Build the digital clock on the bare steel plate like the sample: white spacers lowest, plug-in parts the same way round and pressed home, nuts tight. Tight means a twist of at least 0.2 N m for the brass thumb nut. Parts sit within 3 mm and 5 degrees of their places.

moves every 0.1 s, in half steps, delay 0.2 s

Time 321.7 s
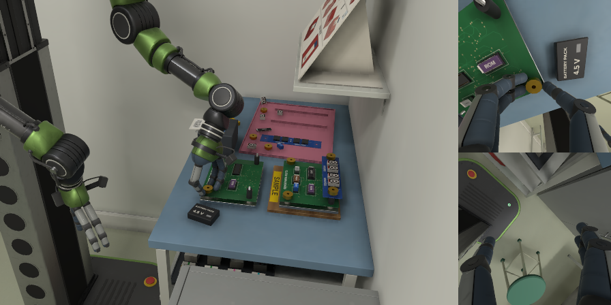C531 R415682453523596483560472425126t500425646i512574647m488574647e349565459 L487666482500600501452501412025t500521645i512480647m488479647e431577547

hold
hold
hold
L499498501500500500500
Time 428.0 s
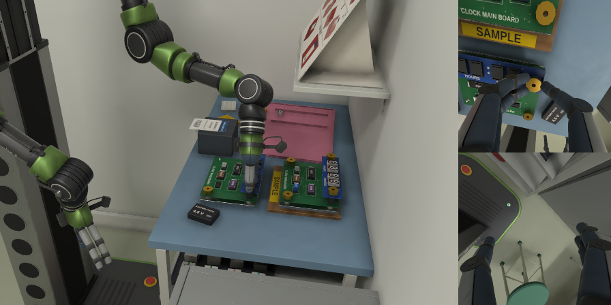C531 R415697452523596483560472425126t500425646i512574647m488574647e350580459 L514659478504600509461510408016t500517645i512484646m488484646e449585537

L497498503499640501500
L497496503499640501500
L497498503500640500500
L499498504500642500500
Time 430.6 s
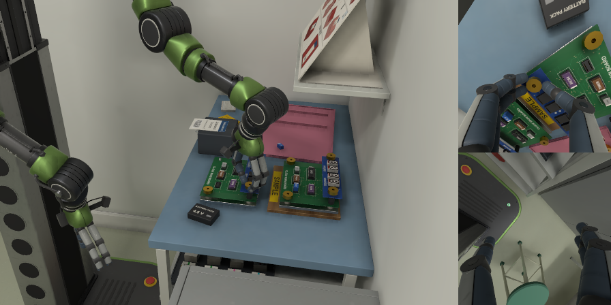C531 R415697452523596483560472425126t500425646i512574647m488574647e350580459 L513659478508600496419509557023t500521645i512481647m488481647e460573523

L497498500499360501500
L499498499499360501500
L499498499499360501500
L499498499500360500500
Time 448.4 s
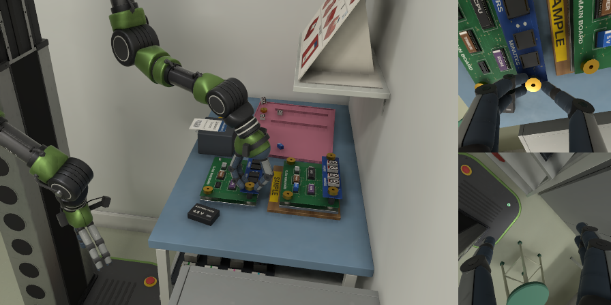C531 R415697453523596483560472425126t500425646i512574647m488574647e350580459 L514660478499600500593501464024t500521645i512480647m488479647e435590542

L500498503501384499500
L500498500501382499500
L500498500501384499500
L500498500501394499500
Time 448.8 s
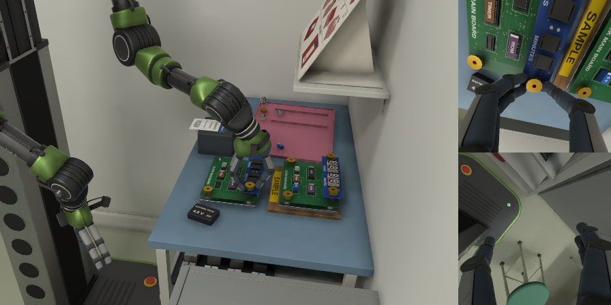C531 R415697452523596483560472425126t500425646i512574647m488574647e350580459 L514660478499600500596501528025t500522646i512479647m488479647e439587535

L499496501501410499500
L499496501500440500500
hold
L499498501500490500500
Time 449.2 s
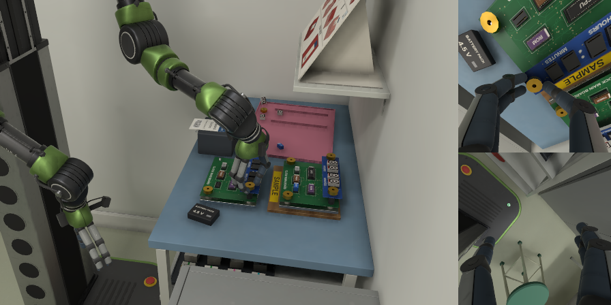C531 R415697452523596483560472425126t500425646i512574647m488574647e350580459 L514660478500600500570500571025t500522646i512479647m488479647e445583527

hold
hold
hold
L497500503500502500500t500495500i500506500m500506500
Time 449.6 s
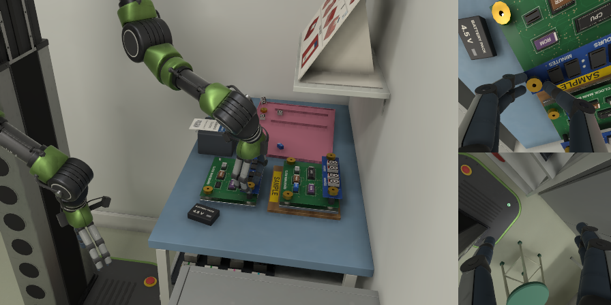C531 R415697452523596483560472425126t500425646i512574647m488574647e350580459 L514659478500600500564500577025t500522646i512479647m488479647e446582526

L499502504500504500500
Lt500498500i500506500m500506500
L497500503i500502499m500501499
Lt500487495i500511496m500510496
Lt500475488i500520491m500519492
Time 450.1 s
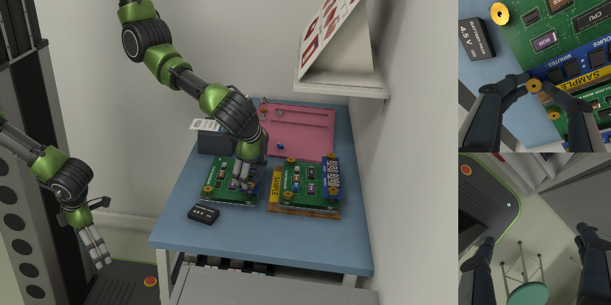C531 R415697452523596483560472425126t500425646i512574647m488574647e350580459 L514660478500600500565500576019t500519646i512483648m488483647e446582527

Lt500467481i500526487m500525488
Lm500525488
Lt500469483i500525488
L497498500500504500500t500470483
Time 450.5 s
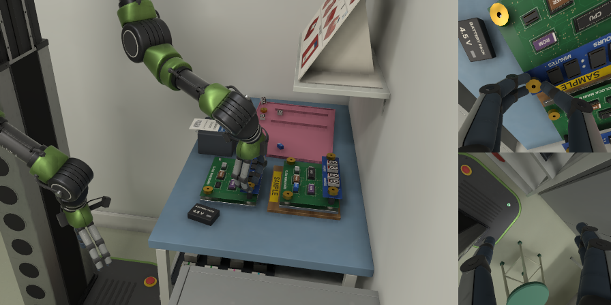C531 R415697452523596483560472425126t500425646i512574647m488574647e350580459 L514660479500600500565500576015t500517644i512485646m488485646e446582527

L499498501500516500500
L499498501499530499500
L499498501499542499500
L497498500499546499500
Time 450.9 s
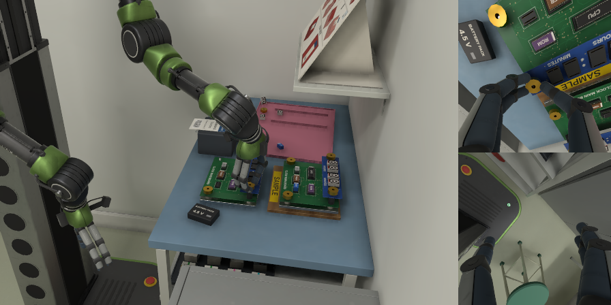C531 R415697452523596483560472425126t500425646i512574647m488574647e350580459 L514660479500600500571500571014t500517644i512485646m488485646e445583528

L499498501500548500500
L497498500500548500500
L497498500501548499500
L497498500501548499500
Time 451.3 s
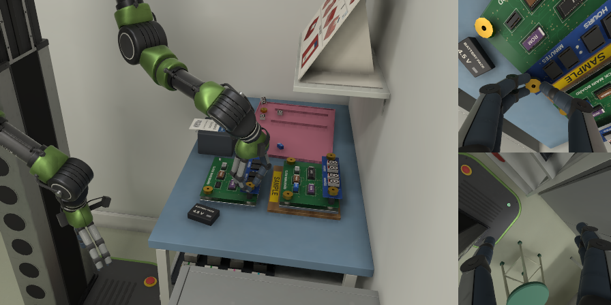C531 R415697452523596483560472425126t500425646i512574647m488574647e350580459 L514660478499600499587501549013t500516644i512485646m488487646e442586532

L497498500500550500500t500471485i500526488m500521490
L497498503500548500500
L497498503500488500500
Li500528486m500519490
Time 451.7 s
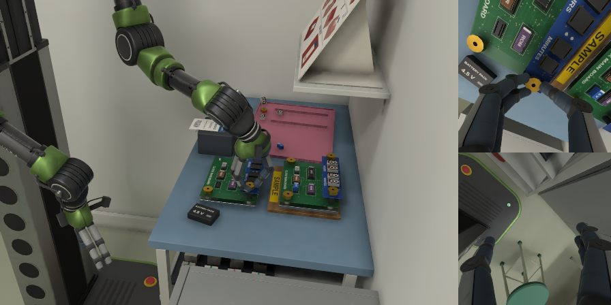C531 R415697452523596483560472425126t500425646i512574647m488574647e349580459 L514660478499600500598501521013t500516644i512484647m488489645e439587535

hold
hold
hold
L497498503500514497500
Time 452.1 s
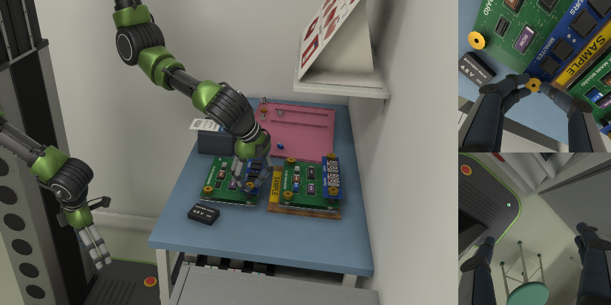C531 R415697452523596483560472425126t500425646i512574647m488574647e350580459 L514660478499600500593501536012t500516644i512484646m488488645e440587533

L497498506500528497500
L497498506500540497500
L497498506499542499500
L497498506500532500500
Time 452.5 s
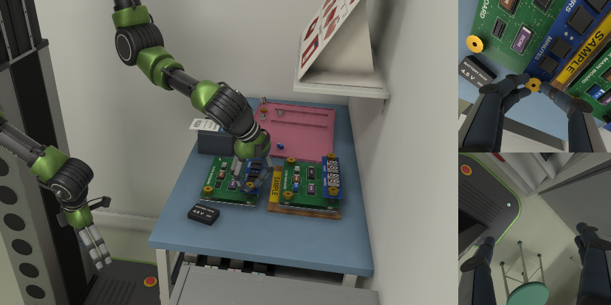C531 R415697452523596483560472425126t500425646i512574647m488574647e350580459 L514660478500600500597500524013t500516644i512484646m488488645e439588535

hold
Li500530485m500517492
hold
hold
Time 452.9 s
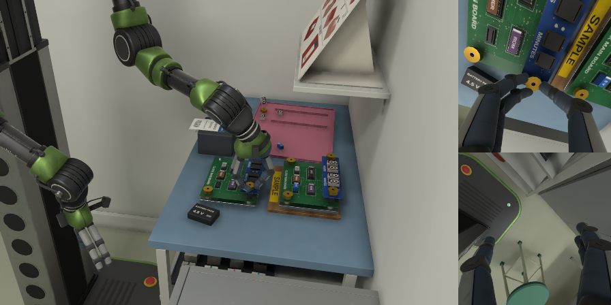C531 R415697452523596483560472425126t500425646i512574647m488574647e349580459 L514660477500600500599500511011t500515644i512483647m488491644e438588537

L497498503
hold
L499498504t500472485m500515493
hold
L497498503
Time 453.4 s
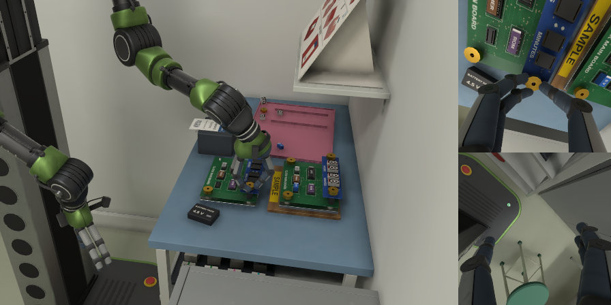C531 R415697452523596483560472425126t500425646i512574647m488574647e349580459 L514660477500600500599500510011t500515644i512483647m488492645e438588537

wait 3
L499498501
Li500531484m500513493
hold
hold
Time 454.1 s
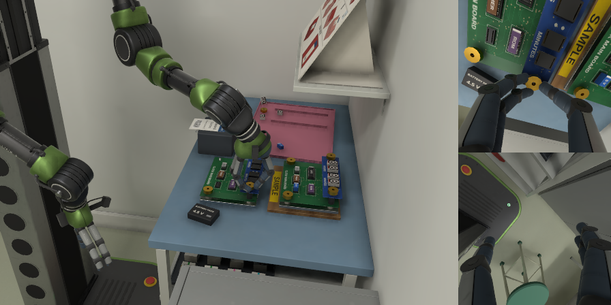C531 R415697452523596483560472425126t500425646i512574647m488574647e350580459 L514660477500600500599500510011t500515644i512483647m488492645e438588536

L499496507t500477489i500526488m500510495
L497496511t500491496i500510496m500504498
L497496511500498500500t500501500i500499500m500499500
Lt500502500i500498500m500499500
Lt500503500i500498500m500498500
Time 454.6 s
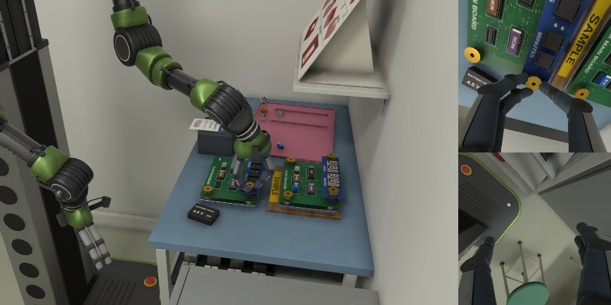C531 R415697452523596483560472425126t500425646i512574647m488574647e350580459 L514660477500600500599500510014t500517644i512482647m488490645e438588537

Lt500503500i500497500m500497500
Lt500505500i500497499m500490500
Lt500505501i500498500m500488500
Lt500502501i500499500m500488501
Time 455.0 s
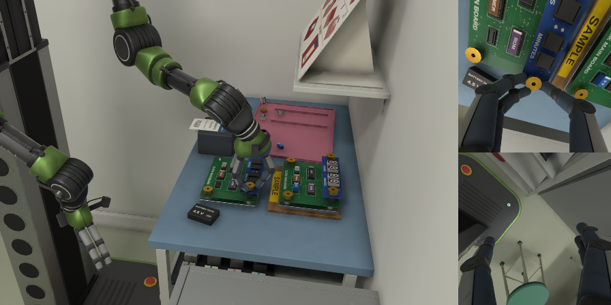C531 R415697452523596483560472425126t500425646i512574647m488574647e349580459 L514659478500600500599500511024t500522644i512478647m488483646e438588537

Lm500494501
Lm500499501
Lt500498500i500502500m500503500
Lt500497499i500504499
L499498501500498500500t500486496i500512497m500510497
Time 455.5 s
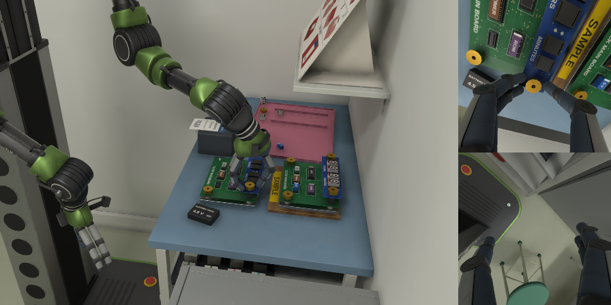C531 R415697453523596483560472425126t500425646i512574647m488574647e350580459 L514660478500600500599500511029t500523645i512478647m488476647e437588537

L499498501500484500500t500497499i500503499m500503499
L497498503500464500500t500490497i500508498m500509498
L497498503500432500500t500504502i500496502m500498502
L497498503500406500500t500505502i500495502m500497502
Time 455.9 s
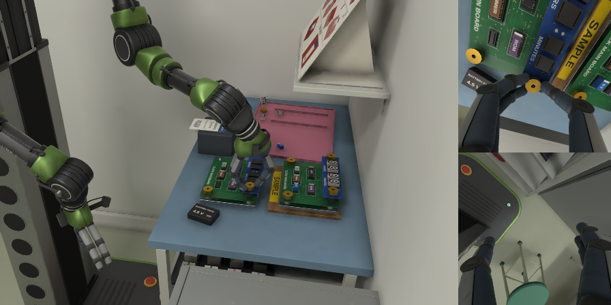C531 R415697453523596483560472425126t500425646i512574647m488574647e350580459 L514660478500600500598500519018t500518644i512483645m488481645e438588536

L499498501501398499500t500506502i500493501
L499498501501406499500t500503501i500497500m500499500
L499498501501438499500t500500499i500500499
L500498503501468499500t500499500i500501500
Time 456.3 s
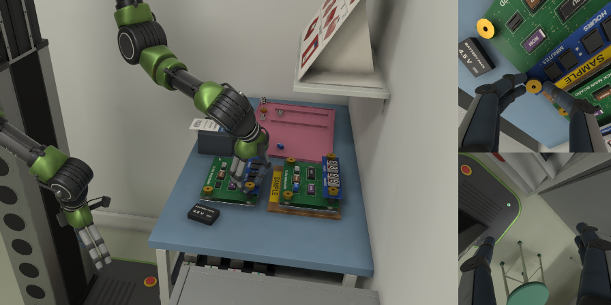C531 R415697452523596483560472425126t500425646i512574647m488574647e350580459 L514660478500600500570500571027t500523646i512478647m488479647e444584529

Lt500499500
L499498501500498500500
hold
hold
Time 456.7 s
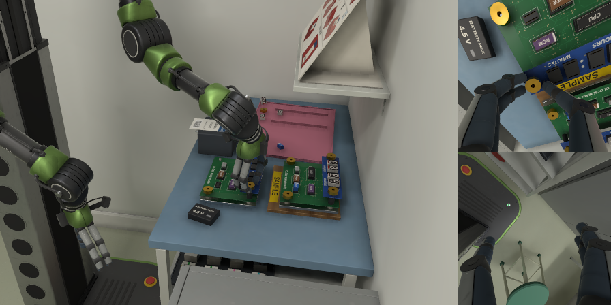C531 R415697452523596483560472425126t500425646i512574647m488574647e350580459 L514660479500600500564499577025t500522646i512479647m488479647e446582526

L499500501499502501500t500494500i500505500m500505500
L497500503499504501500
Lt500494500i500506500m500505500
L497500503t500500499i500503500m500501500
Lt500487494i500509496m500510496
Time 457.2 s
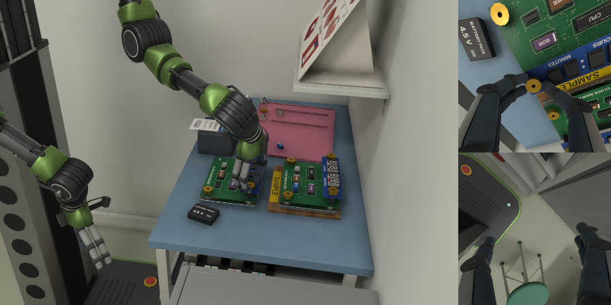C531 R415697452523596483560472425126t500425646i512574647m488574647e350580459 L514660479500600500565500576019t500518646i512483647m488482647e446582527

Lt500475487i500518491m500520491
Lt500467481i500525488m500526488
Lt500473486i500520491m500522490
Lt500475488i500518493m500521491
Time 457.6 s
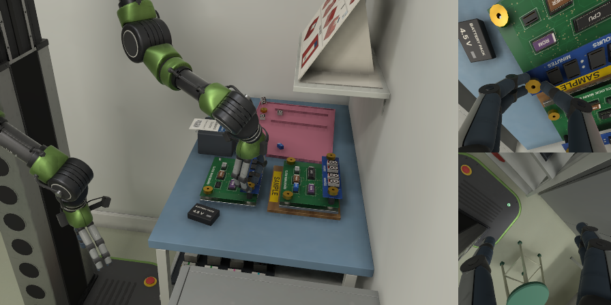C531 R415697452523596483560472425126t500425646i512574647m488574647e350580459 L514660479500600500565500576015t500516645i512485646m488483646e446582527

Lt500472485i500520491m500524489
L500496500t500470483i500522490m500526488
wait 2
L501496501499516499500
L501496501499532499500
L500496500499544499500
L501496499501548499500i500520491m500527487
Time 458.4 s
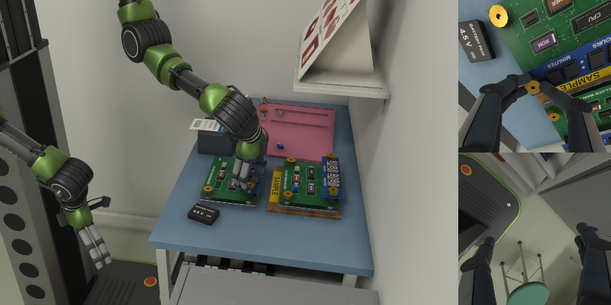C531 R415697452523596483560472425126t500425646i512574647m488574647e350580459 L514660479499600500568501573013t500515644i512487645m488483646e445583528

L501496499501548499500
L500496500501548499500
L500496500499538499500
L499496501499528499500t500471484i500522489m500525488
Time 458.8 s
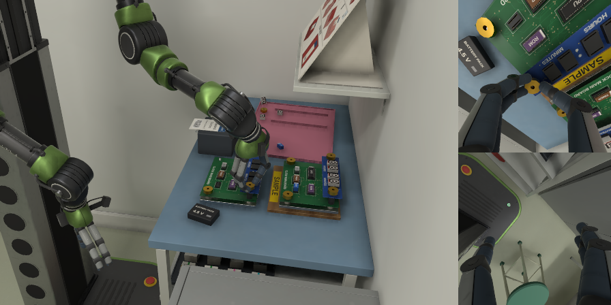C531 R415697453523596483560472425126t500425646i512574647m488574647e350580459 L514660479500600500585500552013t500515644i512486646m488484646e441586532

L497496503500520500500
L497496503500518500500i500524488
L497498503500518500500
L497498503500498500500
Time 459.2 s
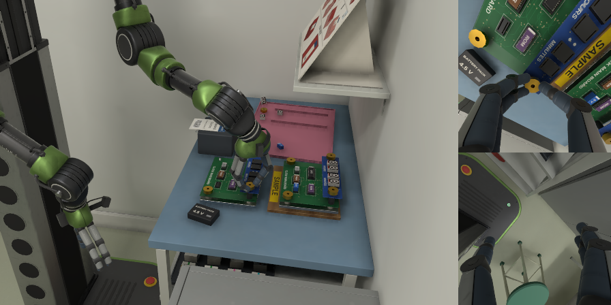C531 R415697452523596483560472425126t500425646i512574647m488574647e350580459 L514660478499600500593501537012t500515644i512485646m488485646e440587534

L497498503
hold
hold
hold
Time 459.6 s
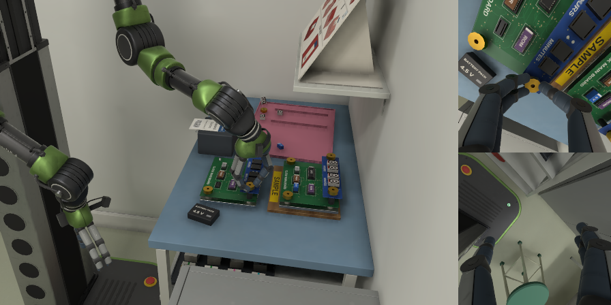C531 R415697452523596483560472425126t500425646i512574647m488574647e349580459 L514660478499600500593501537012t500515644i512485646m488485646e440587533

L497498503500516497500
L497498503500530497500
L494498503500542497500
L496498504500544500500
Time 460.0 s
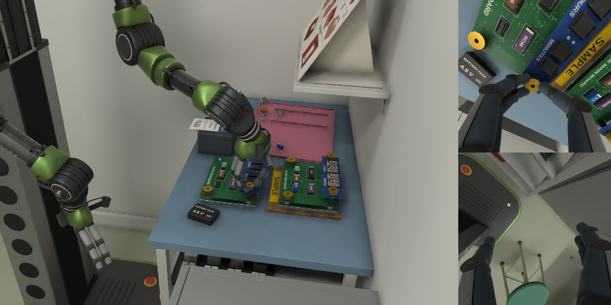C531 R415697452523596483560472425126t500425646i512574647m488574647e350580459 L515660478500600500595500532013t500515644i512484646m488486646e439587534

L496498504500532500500t500472485i500526487
hold
hold
hold
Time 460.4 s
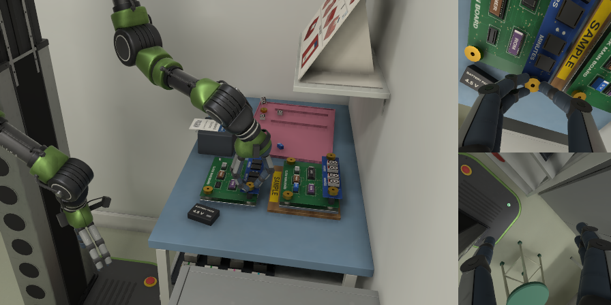C531 R415697452523596483560472425126t500425646i512574647m488574647e350580459 L515660478500600500599500514013t500515644i512484646m488486646e438588537

L497498503500500500500
hold
hold
hold
L499498501500500500500
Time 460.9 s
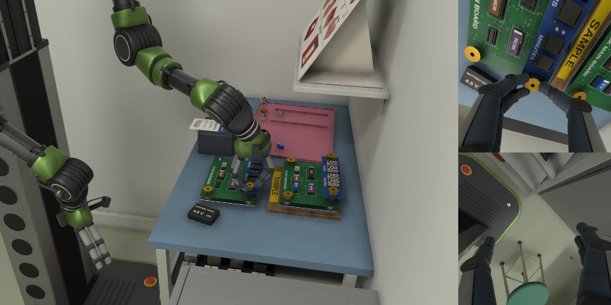C531 R415697452523596483560472425126t500425646i512574647m488574647e349580459 L515660478500600500599500515013t500515644i512484646m488486646e438588537

hold
hold
hold
Lt500473486m500521489
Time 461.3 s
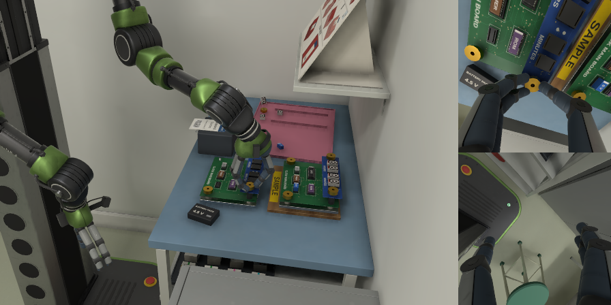C531 R415697452523596483560472425126t500425646i512574647m488574647e350580459 L515660478500600500599500516013t500515644i512484646m488486646e438588536

L497498503500506500500t500487495i500513495m500511496
L496496504500508500500t500501500i500500501m500500501
Lt500501500i500499500m500498500
Lt500502500i500498500m500497500
Lt500502499i500497499m500496499
Lt500502499i500497499
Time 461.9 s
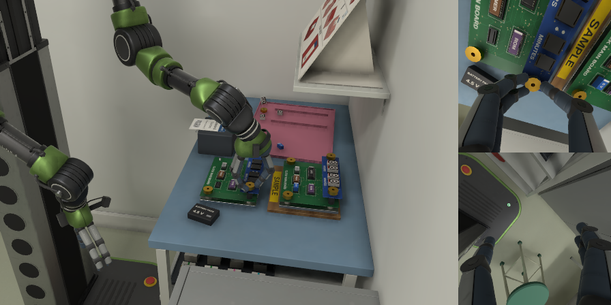C531 R415697452523596483560472425126t500425646i512574647m488574647e350580459 L514659478500600500599500513018t500518644i512482647m488484647e438588537

Lt500502500
Lt500501500
Lt500499500
Lt500499500
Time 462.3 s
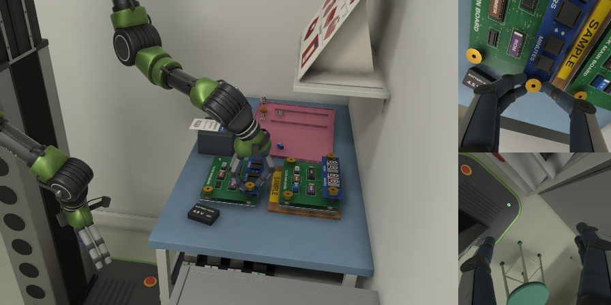C531 R415697452523596483560472425126t500425646i512574647m488574647e350580459 L514660478500600500599500513023t500520644i512478646m488481646e437588537

hold
hold
L497500503
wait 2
R499494501 L499494501
R499482501e500482500 L499482501e501482499
R499464501e500464500 L499464501e501464499
R499446501e499448501 L499446501e501448499
R499438501e496442501 L499436501t500502501m500498501e500446500
